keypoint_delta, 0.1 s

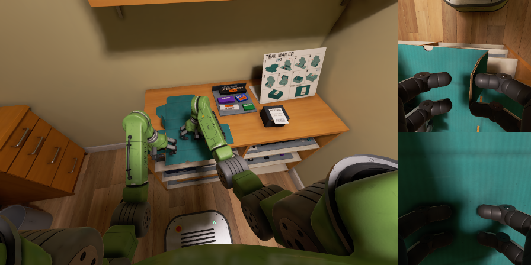R -48 706 456, -22 97 -3, -96 -22 -14, 29, tips 18 -22 131, 18 23 131, -18 23 130, -18 -23 131. L -156 645 327, 24 97 4, -96 25 -14, 25, tips 18 18 129, 18 -23 130, -18 -23 131, -18 15 126. Base. Camera 1472, 0 82 57, 100 0 0

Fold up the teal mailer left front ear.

R503514499501502498491498497t500495506i500500500m500500500r500495503 L523517505502501499510496499t500504502i500500500m500499500r500509507 B500500500
